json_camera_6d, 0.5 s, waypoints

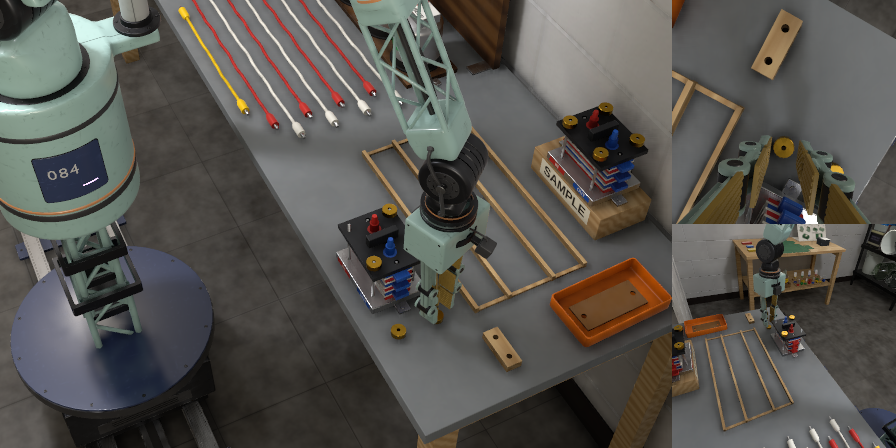R 178 137 1702, 1 66 75, -69 55 -47, 33. Base. Camera 1428, -1 -66 -75
{"arm": {"position": [0.178, 0.137, 1.702], "rotation": [0.726, 0.515, -0.457, -0.688, 0.551, -0.473], "gripper": 0.033}, "base": [0.000, 0.000, 0.000]}

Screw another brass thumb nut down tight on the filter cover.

{"arm": {"position": [0.178, 0.153, 1.721], "rotation": [0.725, 0.515, -0.457, -0.689, 0.550, -0.472], "gripper": 0.040}, "base": [0.000, 0.000, 0.000]}
